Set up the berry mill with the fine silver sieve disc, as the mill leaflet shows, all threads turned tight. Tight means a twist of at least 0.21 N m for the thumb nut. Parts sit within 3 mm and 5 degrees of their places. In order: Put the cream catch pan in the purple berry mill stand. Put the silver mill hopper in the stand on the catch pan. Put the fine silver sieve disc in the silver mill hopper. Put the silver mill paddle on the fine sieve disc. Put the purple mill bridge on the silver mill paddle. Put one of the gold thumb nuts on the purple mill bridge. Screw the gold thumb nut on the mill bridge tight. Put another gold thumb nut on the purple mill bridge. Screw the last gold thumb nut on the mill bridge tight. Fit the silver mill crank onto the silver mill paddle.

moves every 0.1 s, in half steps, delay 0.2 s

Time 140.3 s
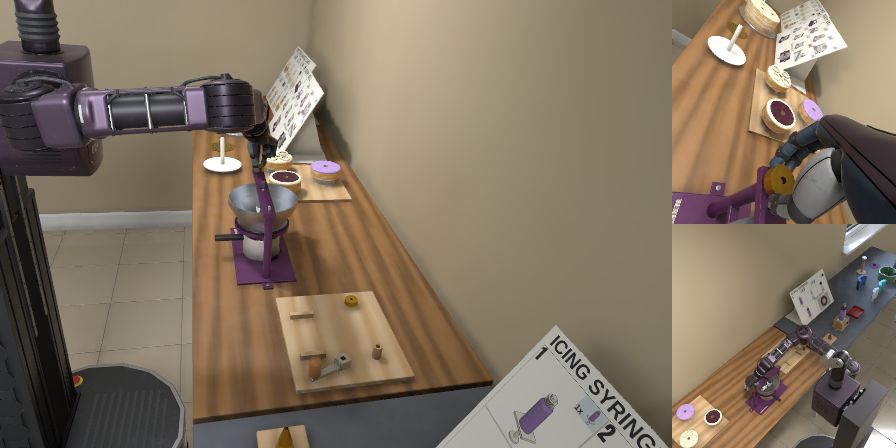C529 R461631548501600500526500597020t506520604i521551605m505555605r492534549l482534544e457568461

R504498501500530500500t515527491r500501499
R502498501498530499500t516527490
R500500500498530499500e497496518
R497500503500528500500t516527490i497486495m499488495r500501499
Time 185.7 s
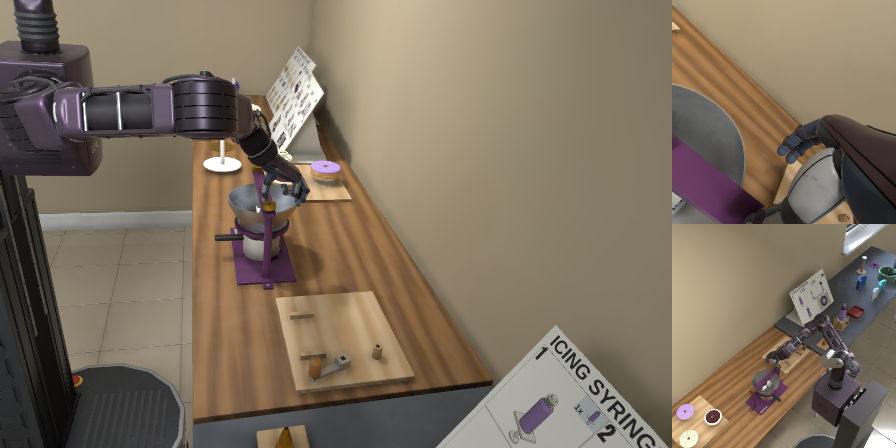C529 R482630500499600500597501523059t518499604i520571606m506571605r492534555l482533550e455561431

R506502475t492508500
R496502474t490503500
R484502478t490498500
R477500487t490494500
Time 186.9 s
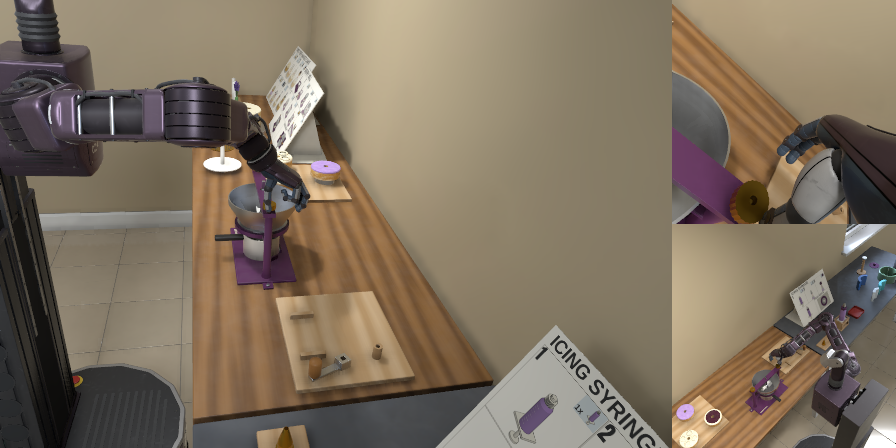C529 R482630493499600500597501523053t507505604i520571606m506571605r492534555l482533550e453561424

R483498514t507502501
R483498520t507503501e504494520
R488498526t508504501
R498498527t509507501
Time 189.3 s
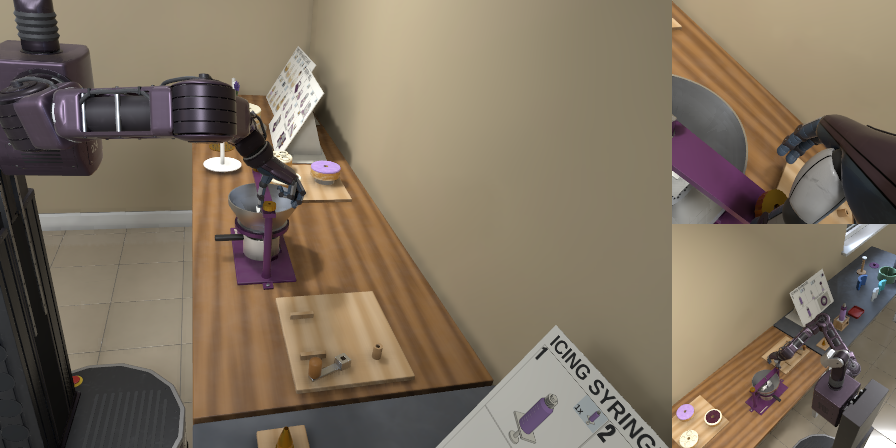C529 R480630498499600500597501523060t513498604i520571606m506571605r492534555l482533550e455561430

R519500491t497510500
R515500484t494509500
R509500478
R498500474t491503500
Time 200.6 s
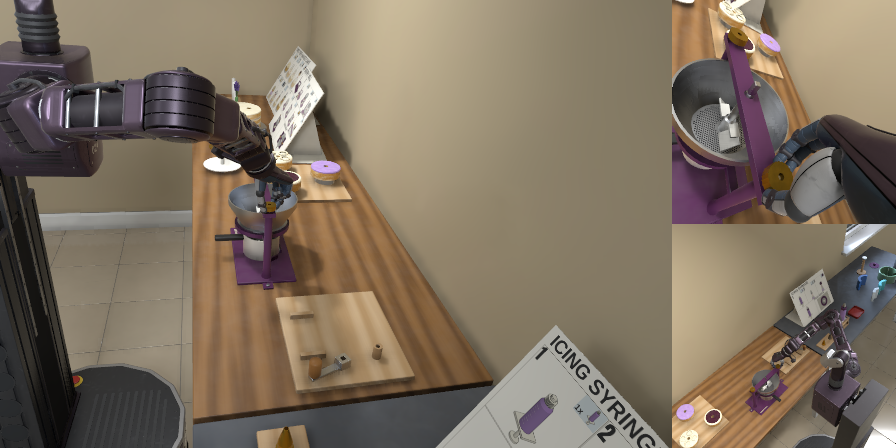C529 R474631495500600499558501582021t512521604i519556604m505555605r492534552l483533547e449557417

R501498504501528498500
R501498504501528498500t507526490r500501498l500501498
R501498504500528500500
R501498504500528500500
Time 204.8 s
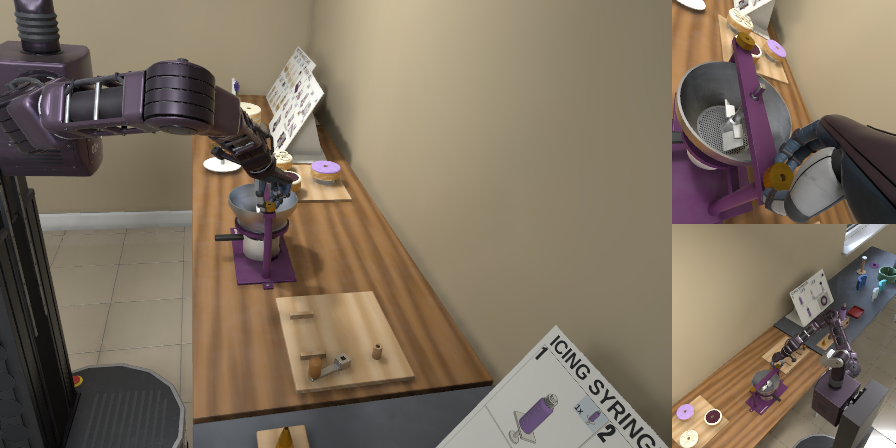C529 R474631495500600500552500585021t513522604i519556604m505556605r492534552l483533547e449554418

R501498504498528499500
R501498503498530499500t506526491i500496500r500500498l500501498
R499498504500528500500
R499500504500528500500
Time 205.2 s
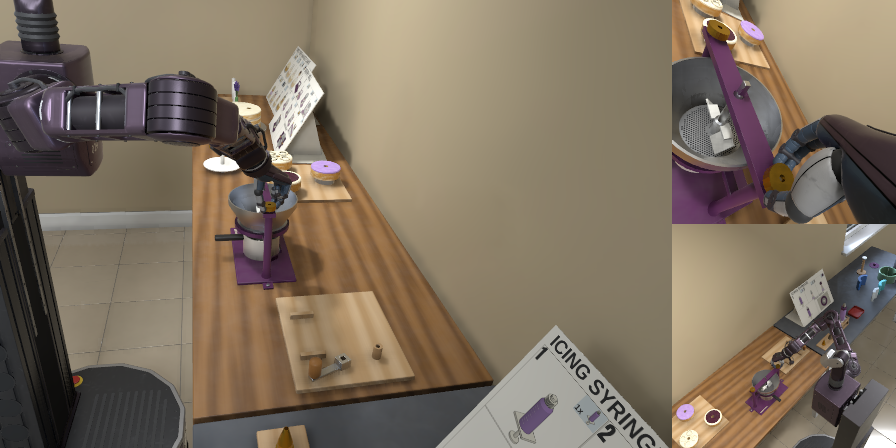C529 R474631495500600499569501573021t510521604i519555604m506556605r492534550l482533545e450558418

R501500504500528500500
R498498506500528500500t509526490i498495498r500501499l500501499
R498498506500528500500
R498500506500528500500t511526490
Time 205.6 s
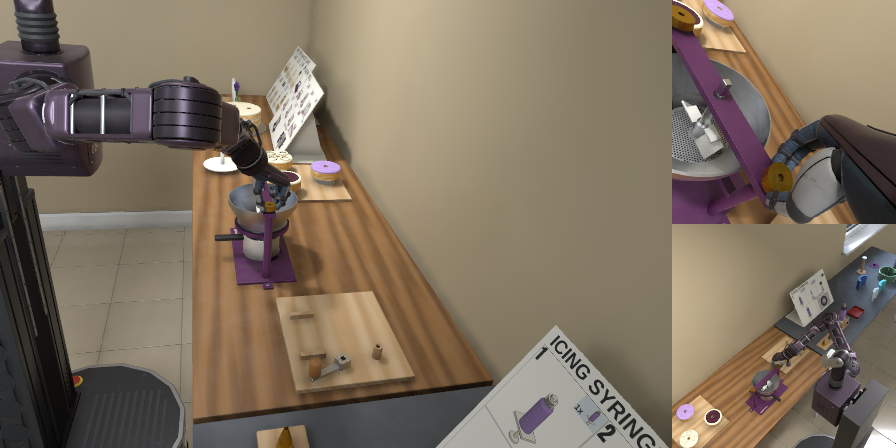C529 R474631495499600500583501556021t509521604i520555605m506555605r492534549l482534543e451560419

R498498506498528499500
R498498508498528499500t513526490r500501499
R499498510500528500500e508494530
R499498510500522500500e505484525
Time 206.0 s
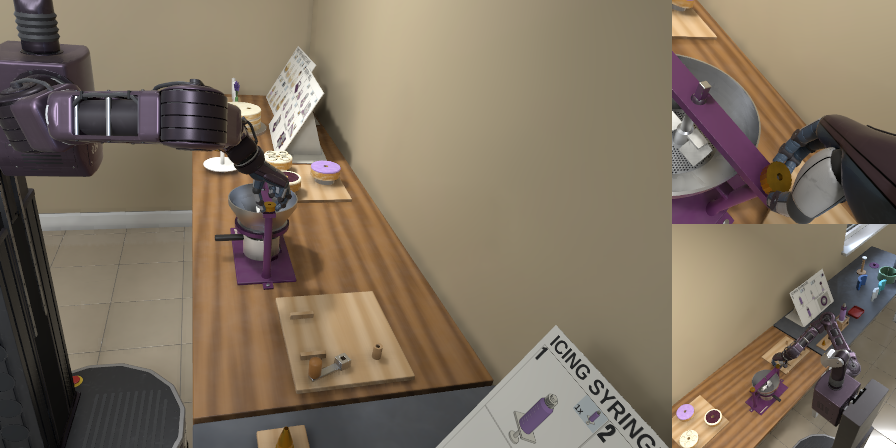C529 R475631494500600500593500538020t508522603i519556604m506553605r492534548l482535543e453561423

R497498510500512500500t514526490i499494498m499488495r499501500
hold
R498498512t516526490
hold
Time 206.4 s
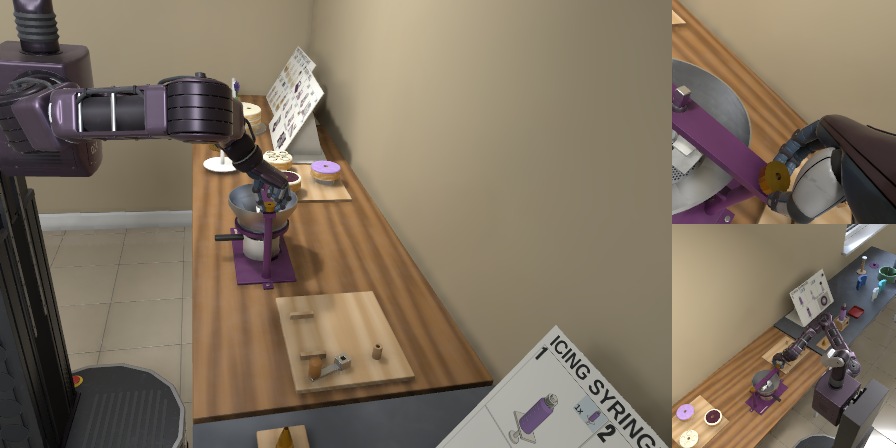C529 R475631494500600500597500523019t507522603i519555604m506552604r492535547l482535542e454560427

Rt510515496i500497499m499493497
Rt501502500i500499500m500499500
Rt500498500i500502500m500502500
Rt501497500i500504500m501504500
Rt504492500i500510501m500512500r500500501l500500501
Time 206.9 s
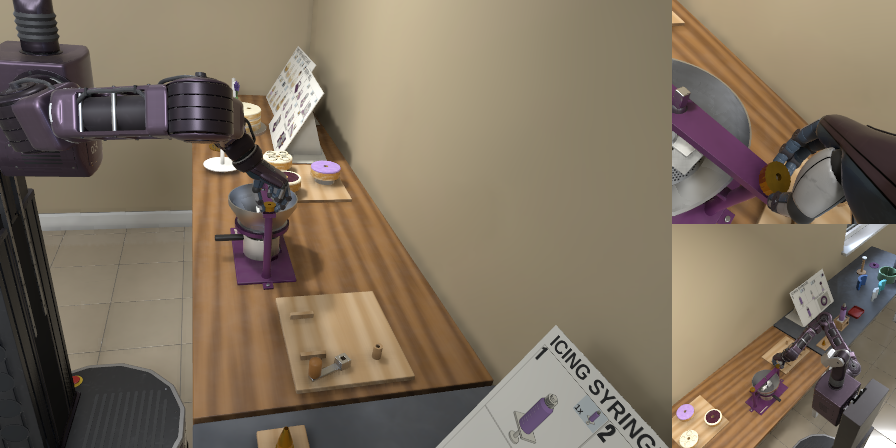C529 R475631494500600500597500523019t507522603i519555604m505552604r491536547l482535542e454560427

Rt508493500i501508501m500513500r501498503l500499503
Rt508495500i501505501m500509500r500498505l501498505
Rt504499500m500503500r500499503l500499503
R498492499t501501501r500500502
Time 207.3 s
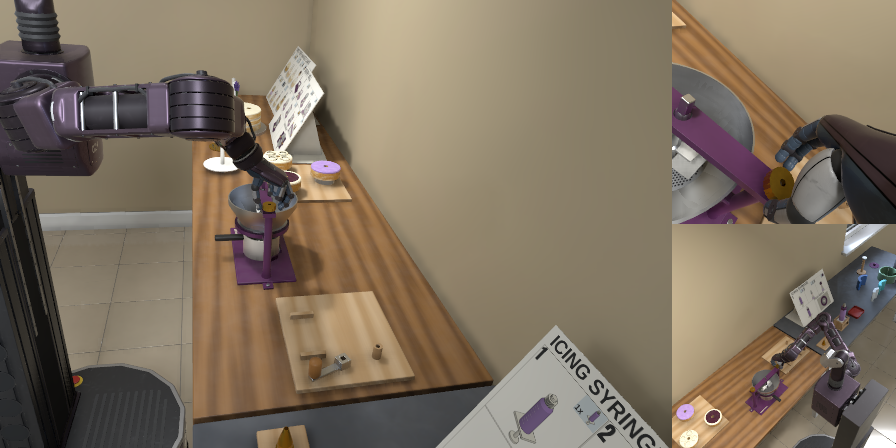C529 R475631496500600500597500523037t508513604i519564605m505563605r491535548l481535544e454560428

R497474501r500500502l500500501
R497458501i500501500
R497454501t500501500r500500502l501500501
R497460503r500500502l501500501
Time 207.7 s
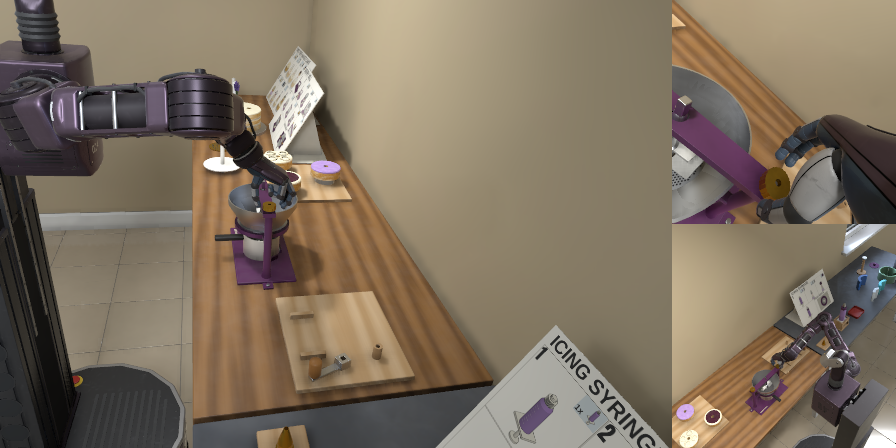C529 R475628495500600500597500523041t512512604i520565605m505566605r492534552l481533547e454558427

R497480503l500500501
R497494501l500500501
Rr500500501l500500501
hold
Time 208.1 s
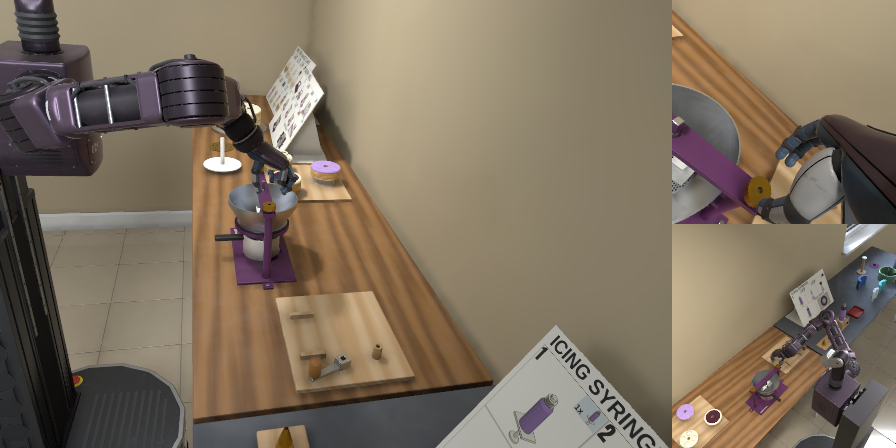C529 R475621495500600500597500523040t512513604i520566605m505566605r492534555l482533548e452554426

R497504501500490500500l500500501e497498495
R496516501500468500500e494506477
R494526498500446500500e491518462
R494530498500434500500e490520459
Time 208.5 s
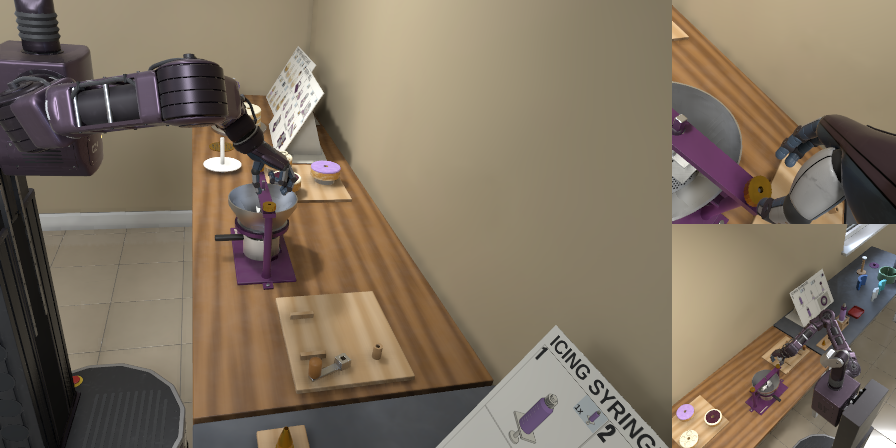C529 R475622495500600500596500529040t512513604i520566605m505566605r492534555l482533549e452554425

R496528501500430500500i500499500m500499500
R497524503500432500500
R497520503500442500500t500503500l501500500
R497514503503456499500t501508499i500497500m500497500r500500499l501500499e497506491
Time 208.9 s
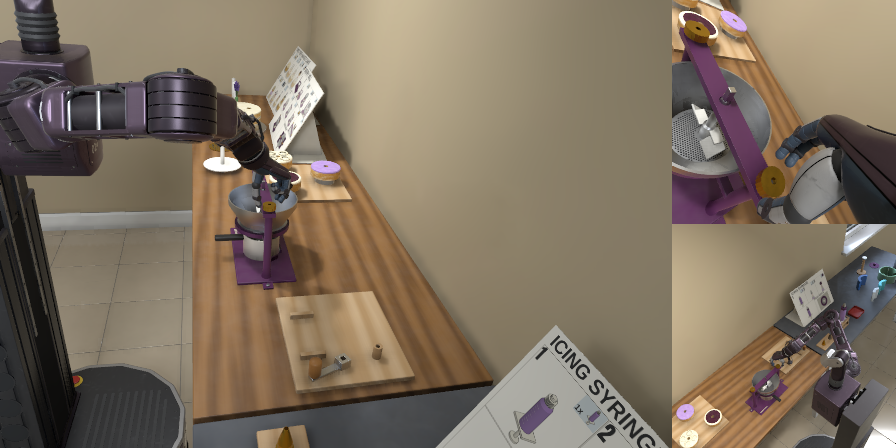C529 R474627495500600499575501566040t512513604i520566605m505566605r492534555l482533550e450557418

R497508501503472499500t500505500i500496500m500496500r500499500l501500500e499512491
R498502499500488500500t500504500i500496500m500496500r500500501e499508496
Rt500503500i500496500m500496500r500500501
Rt500503500i500496500m500496500
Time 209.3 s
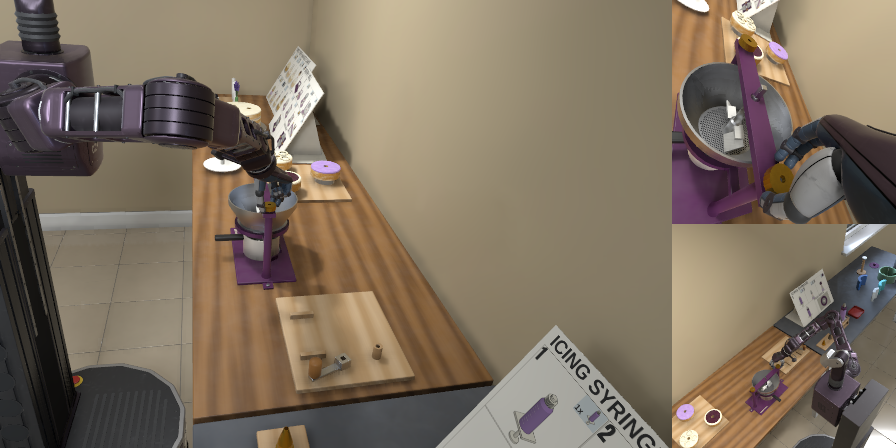C529 R474631495500600500548500588031t513519604i520562605m505562605r492533555l482533549e449558416

R499500504t500503500i500496500m500496500
Rt500498500i500496500m500496500
Ri500496500m500496500
Ri500496500m500501500
Ri500496500
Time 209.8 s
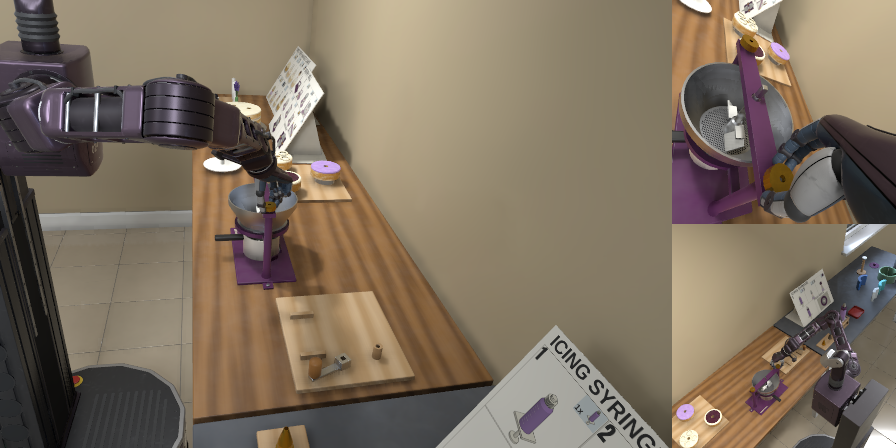C529 R474631495500600500548500588025t513519605i520556605m505557605r492534556l483533550e449558416

Rt500506499i500498499m500498499r500500499
Rt501515497i499495498m500492498r500500498l500500498
Rr500500497
R497498501500506500500t501515496i499493498l500500498
R497498501500516500500t501517495i499491497m499492497r500500498l500500498
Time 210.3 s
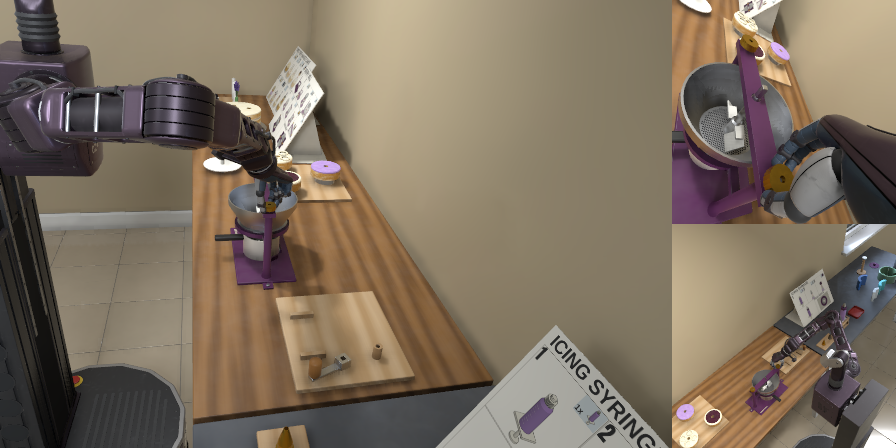C529 R474631495500600500548500588022t513520604i520554605m506556605r492534555l482533549e449559416

R499500502500524500500t501518495m499491496r500500498
R499498502500528500500r500500498l500500498
R499498502500528500500t503518495r500500498
R501498503500528500500t504521494i499491498m500489496r500500498l500501498
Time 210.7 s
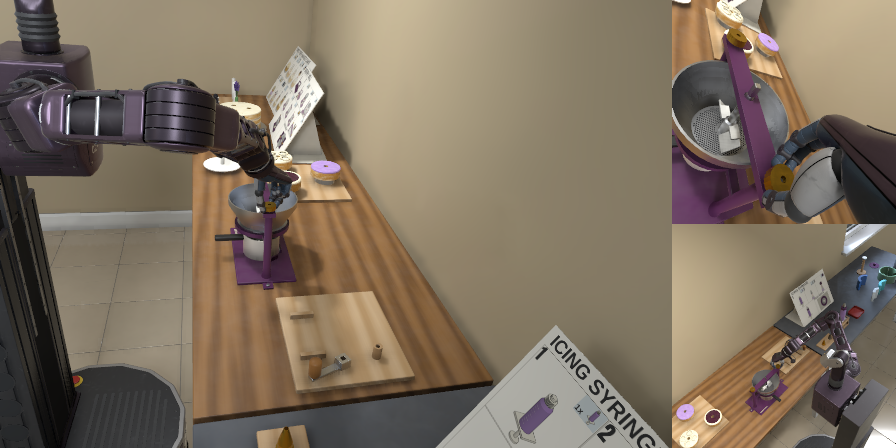C529 R474631495500600500559500581021t511521604i520553605m505556605r492533552l482533546e450560415

R502498501498528499500t506523492i498490497m499487495r500500498
R501498503499528497500t507526490i498489496m499486494r500500498l500501498
R501500503501528498500t508526491r500501498
R501498503500528500500
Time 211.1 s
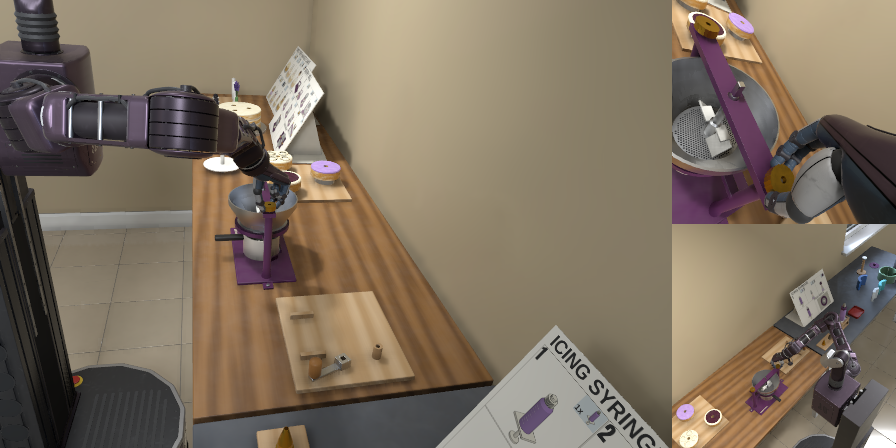C529 R474631495500600500574501567020t509521604i520552605m505556605r492533550l482534544e450562416

R501498503500528500500t510526490l500501499e507496519
R501500503500528500500
R502498501498530499500t513527490r500501499
R502498501498530499500
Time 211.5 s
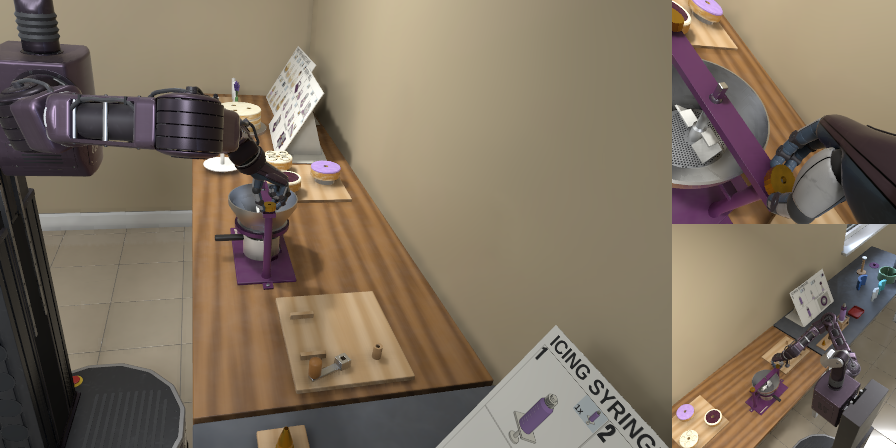C529 R474631495500600500586500550020t507521604i520551604m505556605r492534548l482535543e452563419

R502500501500530500500
R502498501500528500500t515527490r499501500
R502498501498524499500
hold
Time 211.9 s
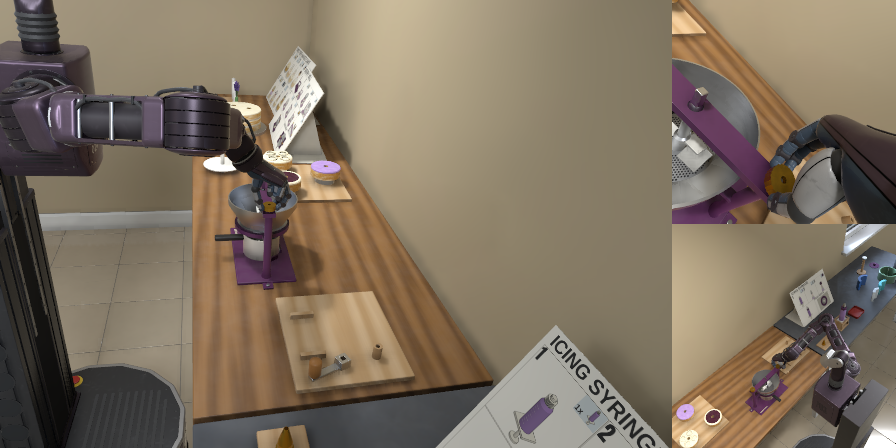C529 R474631495500600500595500531020t507521604i521551604m506556605r492535547l482535543e454564423

R502500501
Rt500523491i498490497m499483493
Rt492515494i498491497m499486495
Rt495505498i499494498m500490496
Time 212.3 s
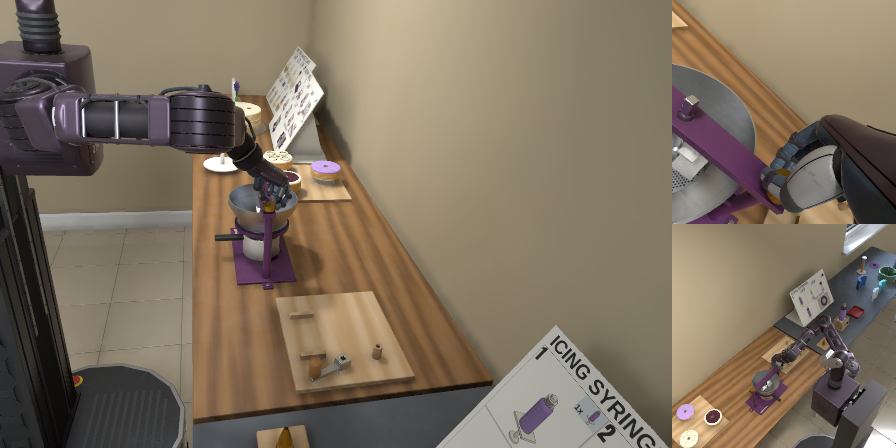C529 R475631496500600500597500523000t525539598i519547603m505552604r491536547l482535543e455564426

Rt493494503i500503500m500499499r501499502l500500502
R494498494499500502500t491479506i501513502m501509501r501498506l501497504
Rt491473507i501517502m500513501r500499505l501498506
Rt489470506m500513501
Rt487468505m500506501r500500502l500500503
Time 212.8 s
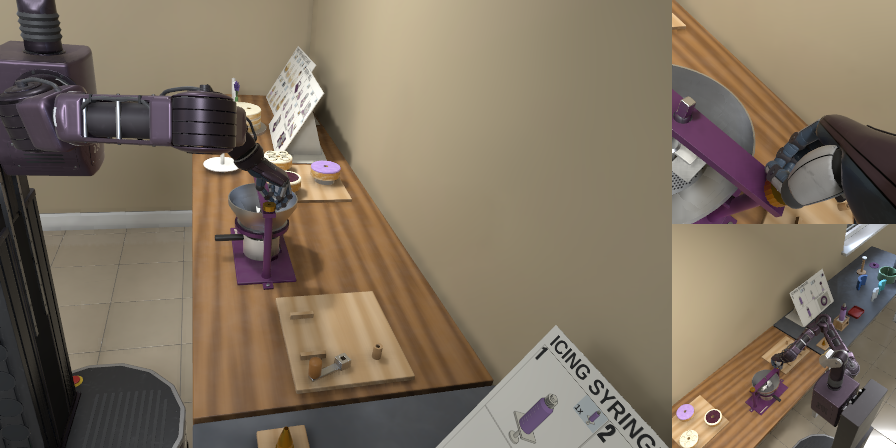C529 R475631497500600500597500523000t524540598i519551604m505553604r492535550l482535544e455564426

Rt485466504m500502500
Rt483463502r500500502
Rt481461501l500500501
Rt479461500
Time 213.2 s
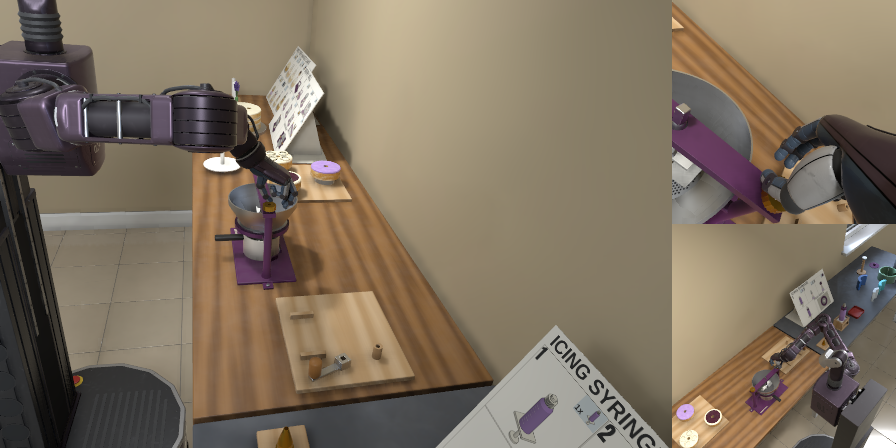C529 R476630497500600501597500522019t523532601i520564605m505565605r492534554l482533549e455564426

R492504491500476500500t485481497
R497502497500434500500t503510501e481492452
R496502499500404500500t508518502
R494500500499394502500t508516502
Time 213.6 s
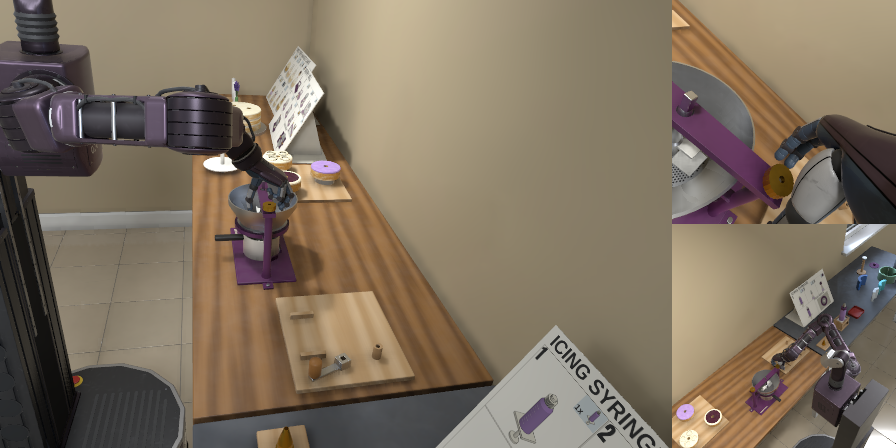C529 R474631495500600500596500529056t503495602i520564605m505565605r492534555l482533550e454564424

R493498502500406500500t504502500i500495500m500495500e485458489
R498496506503446499500t502503500i500499500
R496496505t501504500i501500500m500495500
Rm500495500
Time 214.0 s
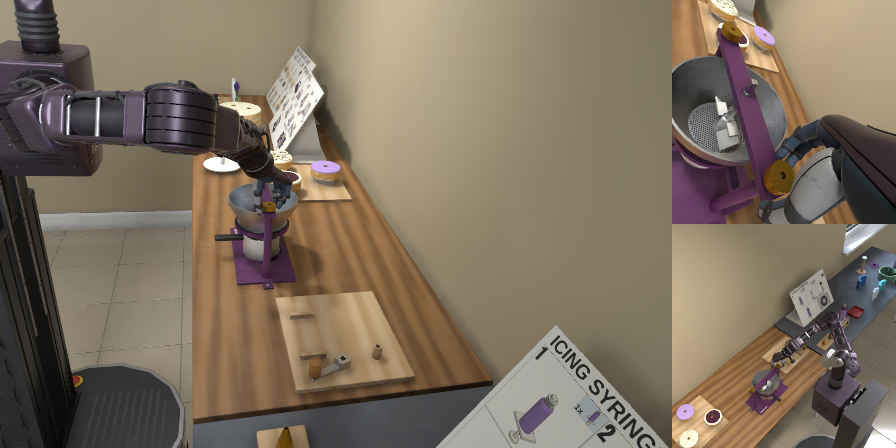C529 R474631494500600499554501584041t511512604i519567606m505564605r492534555l482533550e449559416

Rt500505500m500495500
Rt500504500m500495500
Rt500504500m500500499
Rt500504500m500500499
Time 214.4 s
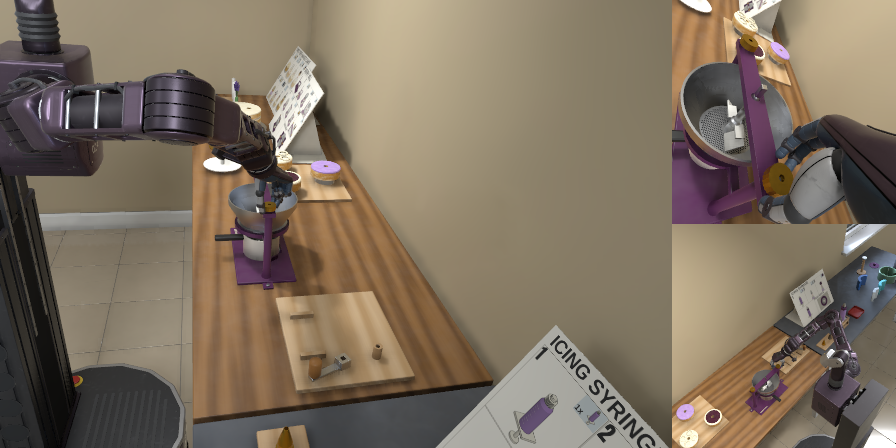C529 R474631495500600499548501588034t512515604i520567606m505558605r492534555l482533550e449557416

Rt500504500m500501500
Rt500501500i500499500m500499500
Rt501508498i499495499m500495498r500500499l500500499
Rt501511497i499493499m500493497r500500498l501500498
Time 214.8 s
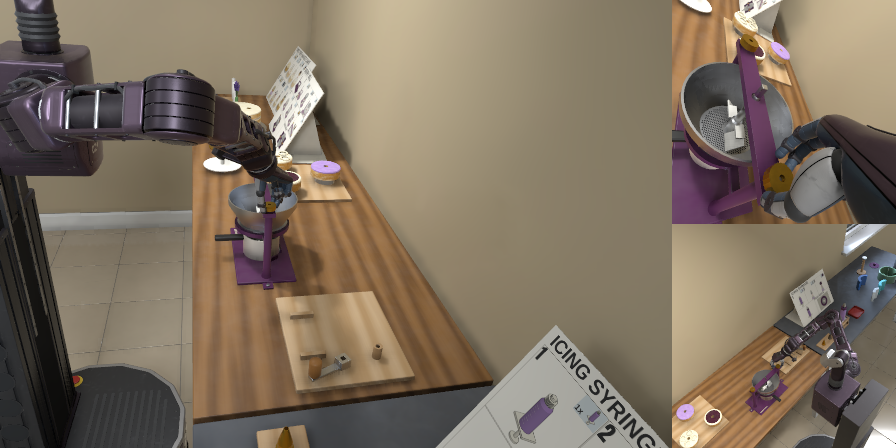C529 R474631495500600499548501588030t512520604i520567606m505558605r492534555l482533550e449557416

R497500503500504500500m500493498
R497500503500514500500t501511497i500496499m500492498r500500498l501500498
R499498504500524500500t501513497i500496500m500491498r500500498l500500498
R499498504500528500500t502516496i500496499m500490496r500500498
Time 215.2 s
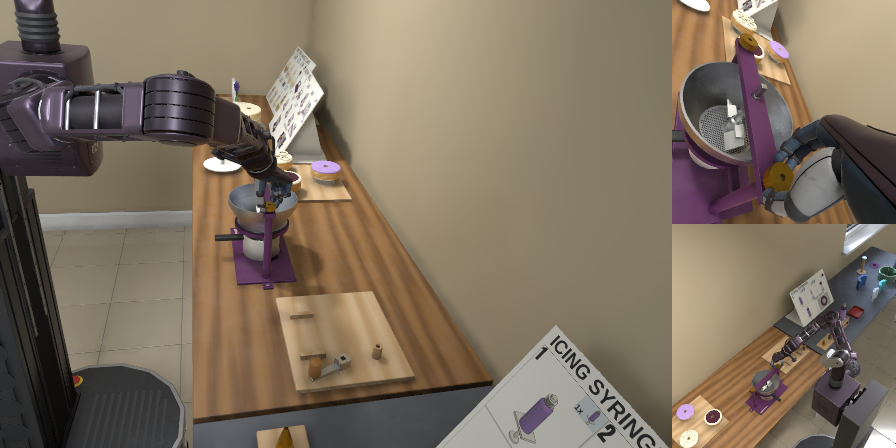C529 R474631495500600499549501587025t513521604i519561605m505557605r492534553l482533549e449557416

R499498504501528498500t503519495i500496499m499488496r500500498l500500498
R499498504501528498500t504522493i500495499m499487495r500500498
R501500504500528500500t506525491i499495499m499486494r500500498l500501498e505504510
R501500504500528500500t507526491i499494499m499485494r500500498
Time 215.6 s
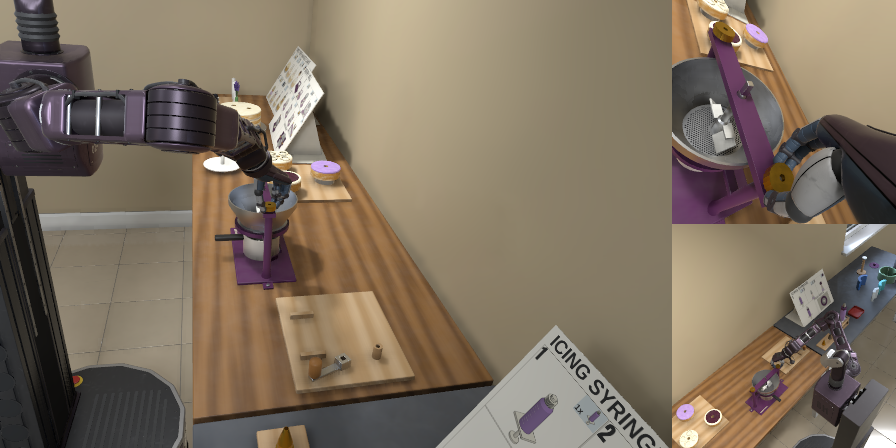C529 R474631495500600500566500575022t510521604i519557604m506556605r492534551l482533546e450560416

R501498504500530500500r500501498l500501498
R501498504500530500500t509526491
R501500504500530500500t509526490r500501499
R501500504500530500500
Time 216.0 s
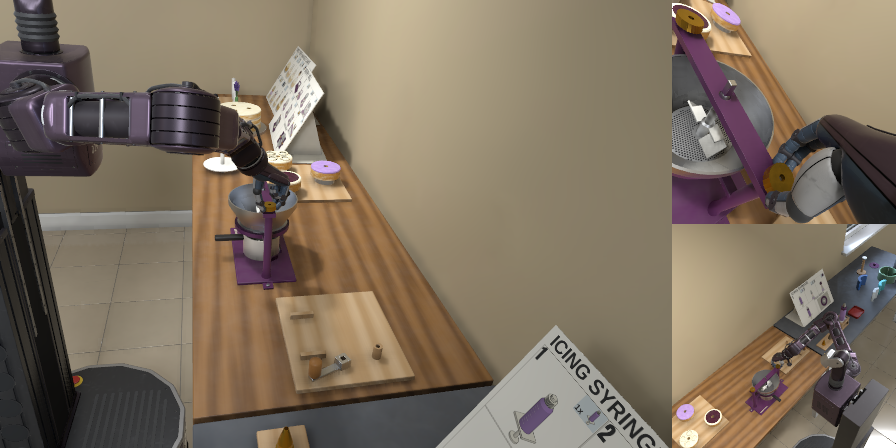C529 R474631495500600500580500560021t509521604i519555604m505556605r492535548l482534544e451561418

R501500504498528499500
R503500503498528499500i499496499m499485493r500501499l500501499
R504500501500530500500
R504500501500530500500e507494525
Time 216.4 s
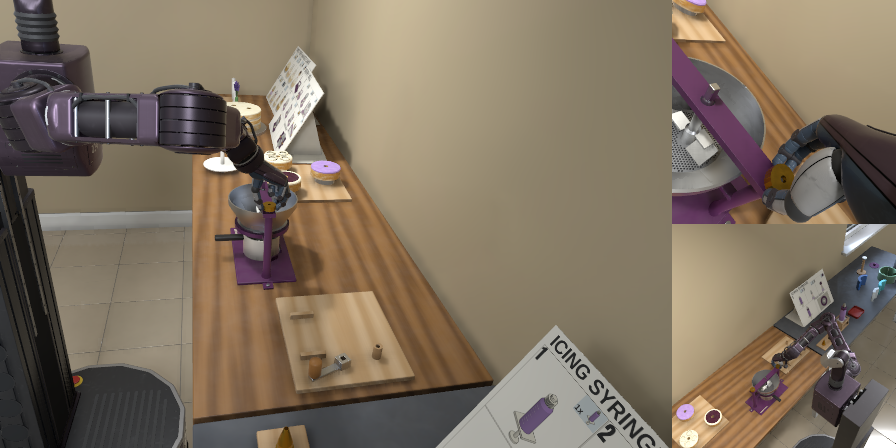C529 R474631495500600500591501542021t512522604i519555604m505556605r492535548l482535543e453563421

R504500501500526500500
R504500501500516500500
hold
hold
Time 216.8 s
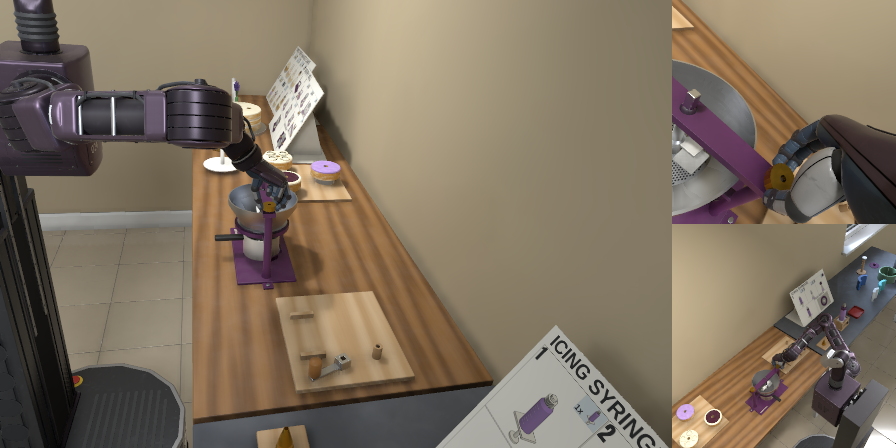C529 R474631495499600500597501525021t511522604i519555604m504556605r492536547l482535543e454562426

Rt505518495i500498499m500490496
Rt501504499i500499500m500498499
Rt500498500i500501500m500501500
Rt500497500i500504500m500504500
Rt501494499i500508500m500507500r500500501l500500501
Rt502493500i500508501m500508500r500499504l500499503
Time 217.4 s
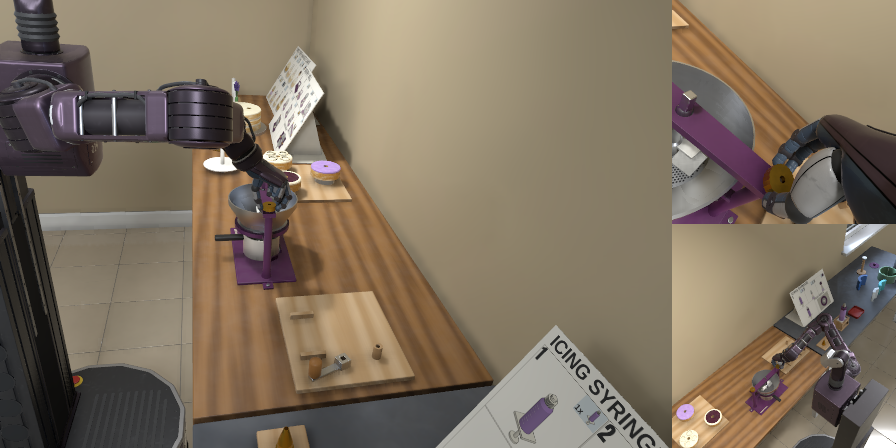C529 R475631495499600500597501524025t511518604i519556604m504557605r492536547l482535543e454562426

Rm501506500r500499503l501497503
R497498501t501498501i500503501r500498505l500499503
R497492501r500500503l501498503
R497476501t500501500r500500503
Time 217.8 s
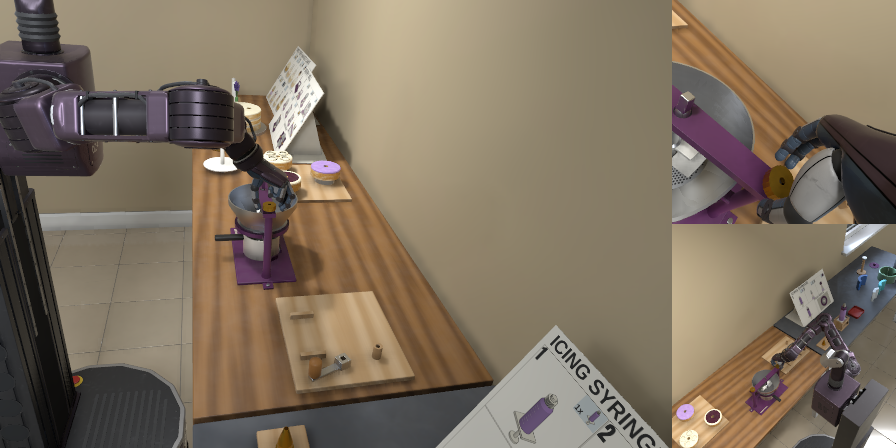C529 R475631495499600500597501524040t512512604i519564605m505565605r492535550l482533546e454562426

R497462501t500501500r500500502l501499502
R497454501
R497458501r500500502l500500501e489462501
R497474501l500500501
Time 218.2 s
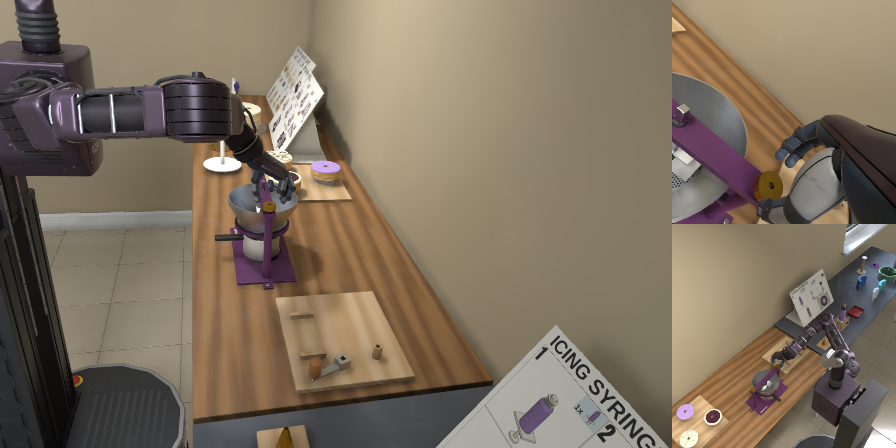C529 R475627495499600500597501524040t512512604i519565605m505565605r492534553l482532548e453560425

hold
R499500502
hold
R504500495498504499500t500502500i500499500
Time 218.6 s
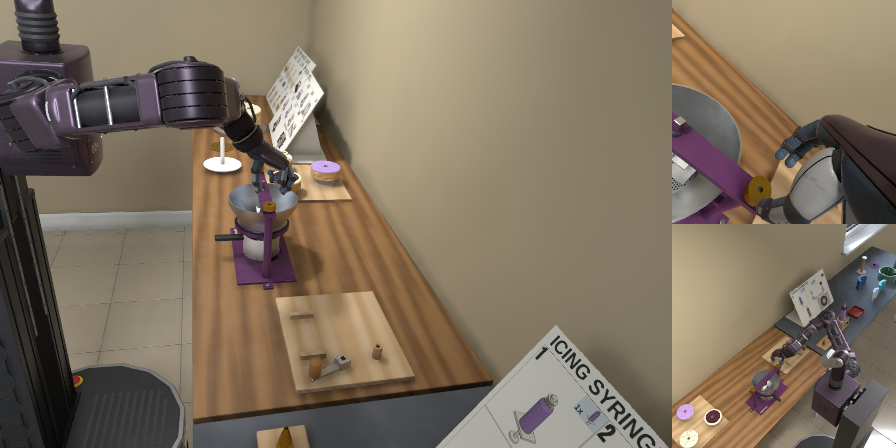C529 R475621495499600500597501524040t512513605i519565605m505565605r492534555l482532549e452554425

R518500470498516499500t501509499i500496500m500496500r500500499l500501500
R535502442500526500500t500503500i500499500m500499500r500499500
R544514426501532498500t500499500m500499500l500500501
R550524419501536498500t499497500e487518460
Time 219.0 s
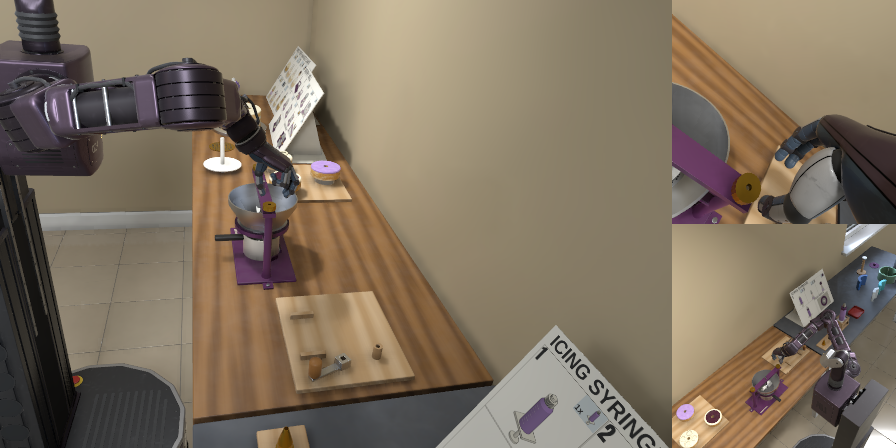C529 R478621491499600499599501516033t513517604i519563605m505564605r492534555l482533549e451555423

R551532417498538499500t500498500e488518465
R550536419498538499500e490524470
R547540422498538499500e493528475
R547542422500538500500e494526479
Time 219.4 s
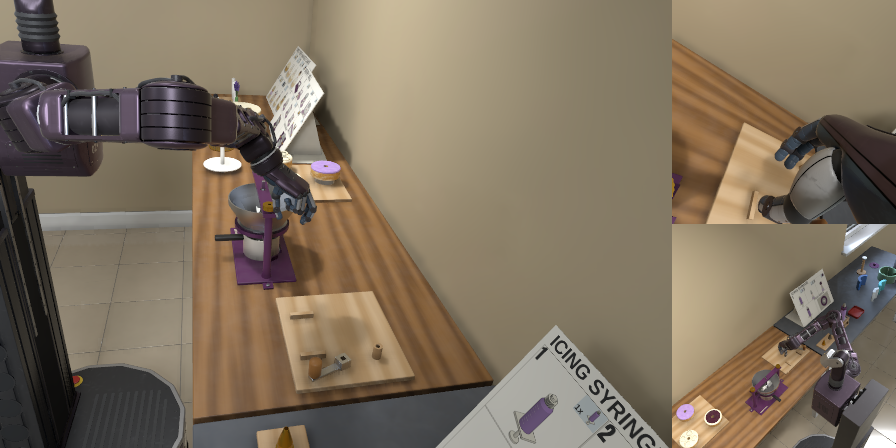C529 R489627473499600500599501489036t513515604i519564605m505564605r492533555l482532550e449559414

R548546420500538500500
R547546422499538497500
R546548426499536497500
R546552426498536499500
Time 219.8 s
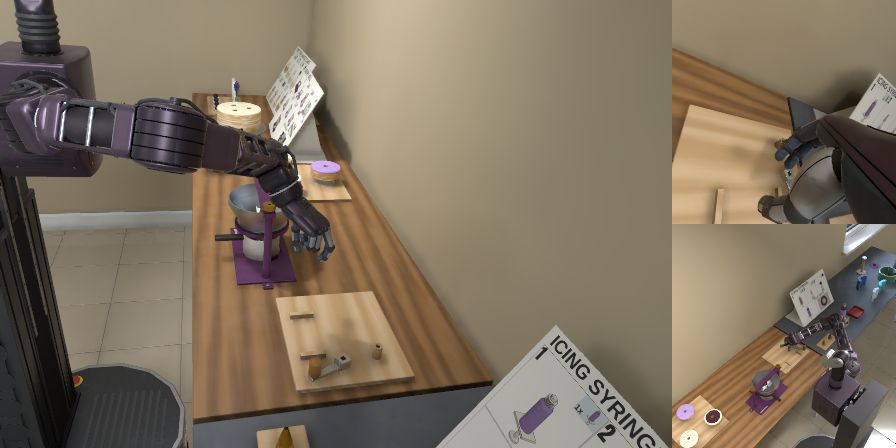C529 R499637455499600500592501461036t513515604i519564605m505564605r492533555l482532550e447565410

R546554426498538499500e508532509
R545556430499538497500e513534519
R542560433499538497500
R538562438499536497500
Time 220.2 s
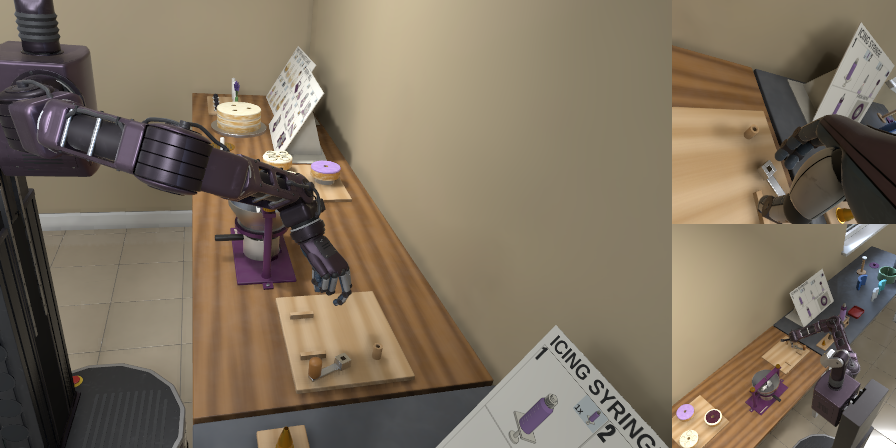C529 R509647441499600500580501440036t513515604i519564605m505564605r492533555l482532550e448572410

R530558451501530498500
R520546469501522498500
R508524488
R501506498498504499500
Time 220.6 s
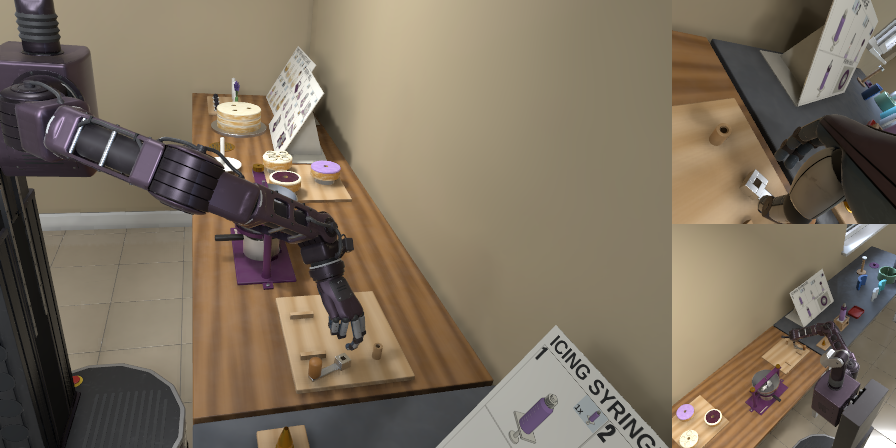C529 R517661426499600500560501420036t513515604i519564605m505564605r492533555l482532550e451582415

hold
hold
hold
hold
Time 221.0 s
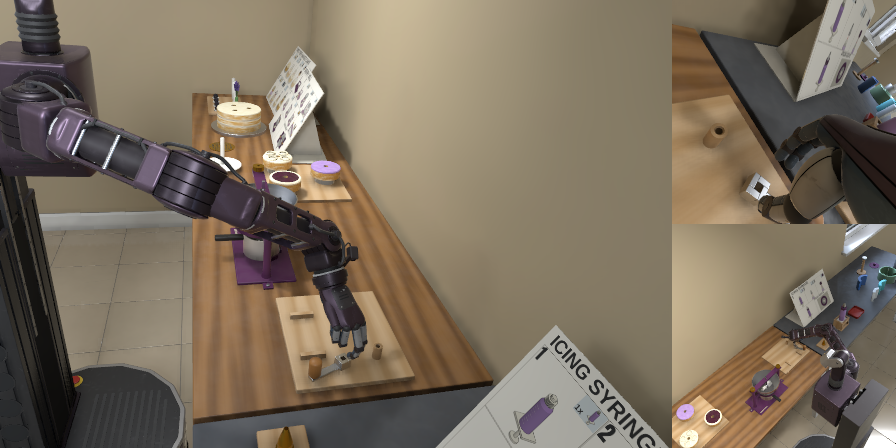C529 R518663425499600499557500418036t513515604i519564605m505564605r492533555l482532550e452585418

R499498504
R499496504
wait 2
R496522501501498498500
R496544501503496499500
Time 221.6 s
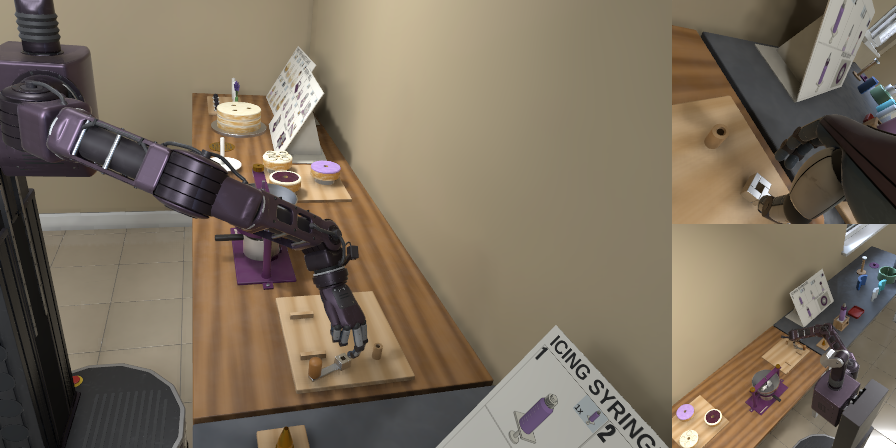C529 R518663425499600499558500418036t513515604i519564605m505564605r492533555l482532550e452585418

R496548499e502524515
R498538499e503520518
R497522501
hold
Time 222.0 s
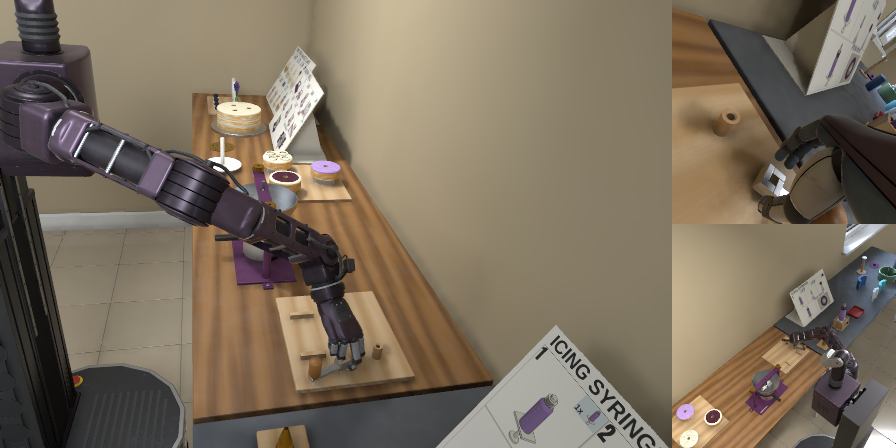C529 R518672425500600501559501419036t513515604i519564605m505564605r492533555l482532550e452589420

hold
R497498501t500505500i500495500m500496500
hold
Ri500495500m500496500
Rt500504500i500495500m500496500
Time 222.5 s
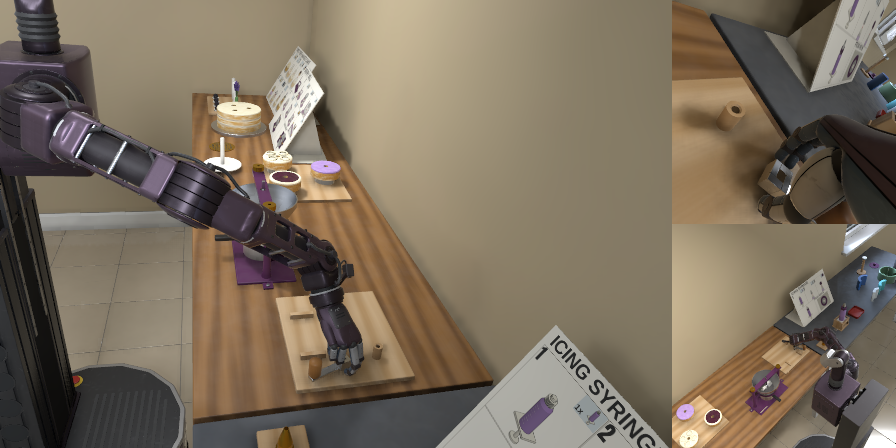C529 R518674425500600501559501419034t513516604i519563605m505563605r492533555l482532550e452591421

Rt500504500i501495500m500496500
Ri500495500m500496500
Rt500504500i500494500m500496500
Rt500499500i500499499m500496500
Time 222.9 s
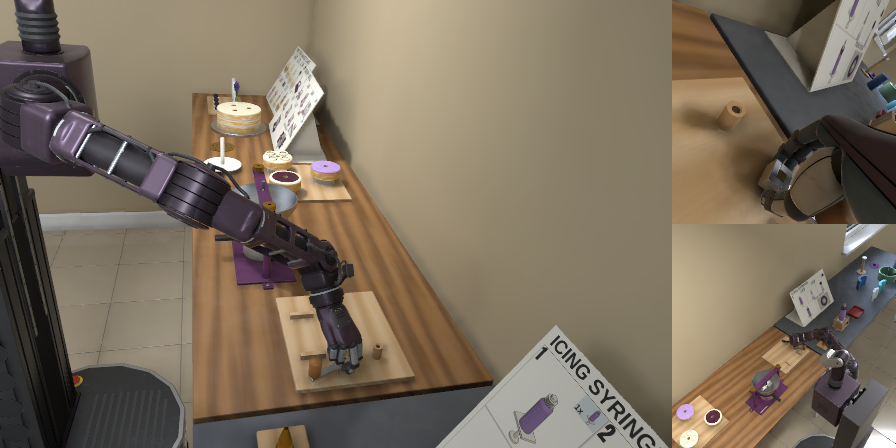C529 R518674425500600501559501419023t513521604i520556606m505557605r492533555l482532550e452591421

Ri500500499m500498500
Rt500507498i499496498m500499499l500500499
Rt501514496i499492498m500497498r500500498l500500498
Rt501518495i499491498m500495497l501500498
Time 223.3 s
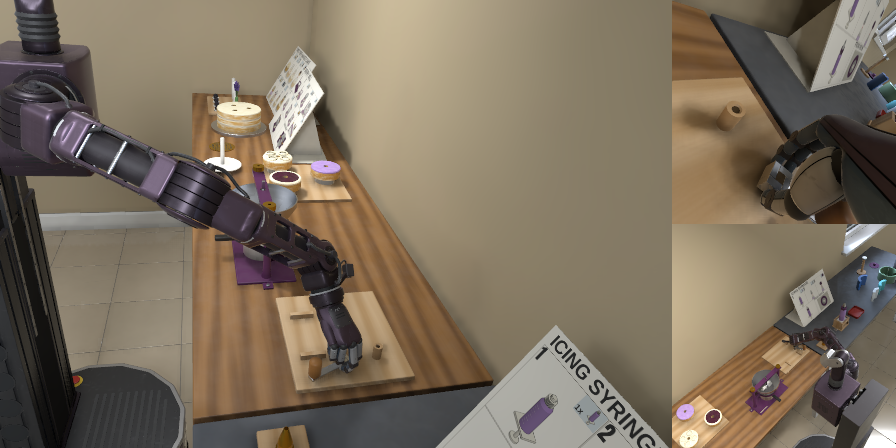C529 R518674425500600501559501419021t513521605i520554606m505554605r492533555l482532550e452591421

R497496501t501516496i499491498m500494498r500500497l501500498
R497484501l501500498
R499468502r500500498
R497454501t502514496r500500498l500500498
